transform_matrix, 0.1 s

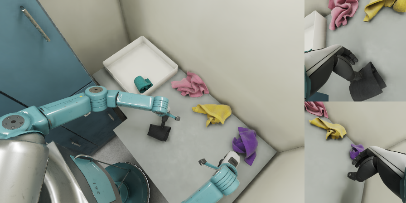R 582 -285 908, 0 0 -100, 100 -1 0, 29, tips 15 25 124, 21 69 125, 4 69 125. L 519 48 841, -39 -27 -88, -73 -50 47, 39, tips 15 -20 125, 21 -74 125, 4 -73 125. Base. Camera 323 -181 1744, 23 37 -90, 76 -64 -7
right matrix: 0.006 1.000 0.001 0.582 1.000 -0.006 0.003 -0.285 0.003 0.001 -1.000 0.908; gripper: 0.029; thumb: 0.015 0.025 0.124; index: 0.021 0.069 0.125; middle: 0.004 0.069 0.125
left matrix: 0.569 -0.726 -0.385 0.519 -0.822 -0.503 -0.265 0.048 -0.001 0.468 -0.884 0.841; gripper: 0.039; thumb: 0.015 -0.020 0.125; index: 0.021 -0.074 0.125; middle: 0.004 -0.073 0.125
base: 0.000 0.000 0.000

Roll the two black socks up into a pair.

left matrix: 0.568 -0.740 -0.359 0.521 -0.823 -0.512 -0.247 0.049 -0.001 0.435 -0.900 0.841
